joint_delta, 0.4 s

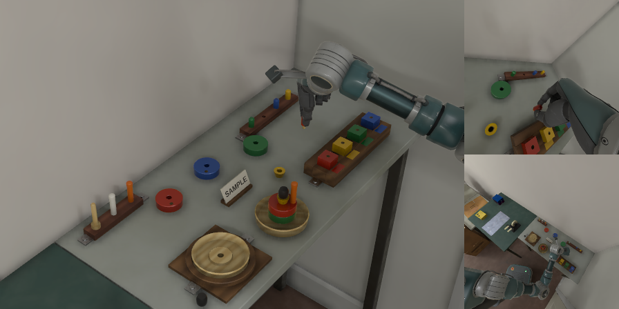R joints -7 40 24 103 8 -90 59, 390 -561 106, 0 -1 -100, 26 -96 1, 2, tips 15 35 125, 16 59 126, 7 44 69, -10 41 61, -22 40 55. Torso joints 771. Base. Camera 310 770 1077, 14 -76 -63, -98 -19 2

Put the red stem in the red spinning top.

R420457525606483466520498t501504499i501496499m500500500r500500500l500500500
